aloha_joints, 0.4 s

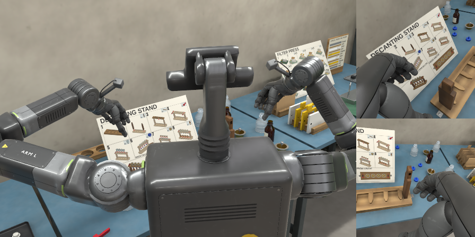R joints 56 49 -15 119 73 -100 54, 439 -235 375, 0 43 -90, 100 -1 0, 73, tips 15 3 124, 21 90 126, 4 91 125, -12 91 121, -28 92 108. L joints 128 73 -113 120 91 -54 59, 441 226 347, 0 -42 -91, -100 0 0, 73, tips 15 -3 125, 21 -90 126, 3 -91 125, -13 -91 122, -28 -92 108. Torso joints 339. Base. Camera -632 89 910, 89 -3 -45, -6 -100 -4
[2.238, 1.271, -1.978, 2.101, 1.585, -0.945, 1.028, 0.76, 0.015, -0.003, 0.125, 0.021, -0.090, 0.126, 0.003, -0.091, 0.125, -0.013, -0.091, 0.122, -0.028, -0.092, 0.108, 0.984, 0.853, -0.258, 2.074, 1.266, -1.753, 0.942, 0.76, 0.015, 0.003, 0.124, 0.021, 0.090, 0.126, 0.004, 0.091, 0.125, -0.012, 0.091, 0.121, -0.028, 0.092, 0.108, 0.339, 0.000, 0.000, 0.000]

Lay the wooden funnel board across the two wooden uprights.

[2.231, 1.250, -1.980, 2.088, 1.583, -0.938, 1.035, 0.75, 0.015, -0.003, 0.125, 0.021, -0.091, 0.125, 0.004, -0.091, 0.125, -0.013, -0.091, 0.122, -0.028, -0.092, 0.108, 0.977, 0.853, -0.259, 2.055, 1.263, -1.744, 0.924, 0.76, 0.015, 0.002, 0.124, 0.021, 0.090, 0.126, 0.004, 0.091, 0.126, -0.012, 0.091, 0.121, -0.028, 0.092, 0.108, 0.339, 0.024, 0.001, 0.000]
